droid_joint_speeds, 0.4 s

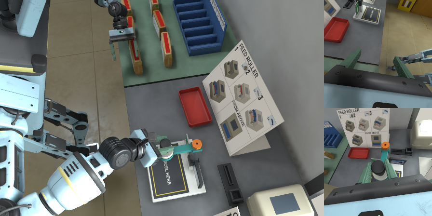R joints 69 92 -48 122 -105 37 20, 510 -397 1050, 75 27 -60, 33 -94 0, 36. L joints 117 58 -116 118 -45 30 -68, 418 115 950, 0 -81 -58, -100 1 -1, 93. Torso joints 443. Base. Camera 439 -758 1875, 9 52 -85, 98 -18 -1

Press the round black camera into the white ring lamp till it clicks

[-0.05, -0.01, -0.04, 0.00, -0.09, -0.06, 0.05, 0.76, 0.00, 0.00, 0.00, 0.00, 0.00, 0.00, 0.00, 0.15, 0.000, 0.000, 0.000, 0.000]
